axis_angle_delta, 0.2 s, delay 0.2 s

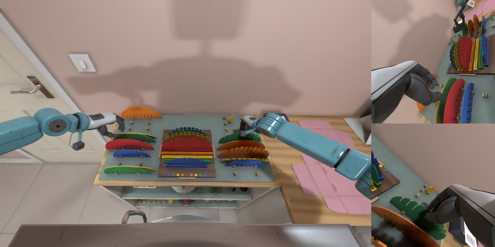R 518 -284 118, 0 0 -100, 100 -1 0, 5, tips 15 38 125, 21 57 126, 4 58 125. L 455 283 214, 10 -9 -99, -75 65 -14, 19, tips 15 -29 124, 21 -64 125, 4 -64 126. Base. Head 0 52. Camera 100 0 726, 61 0 -79, 0 -100 0

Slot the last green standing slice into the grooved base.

right position: 0.0 0.0 -0.3; rotation: 1.00 0.08 0.01 0.2; gripper: 0.0; thumb: 0.0 0.8 -0.2; index: 0.0 -0.5 -0.1; middle: 0.0 -0.4 0.0
left position: 0.0 0.0 0.0; thumb: 0.0 0.0 0.0; index: 0.0 0.0 0.0; middle: 0.0 0.0 0.0
head: -0.1 -0.1
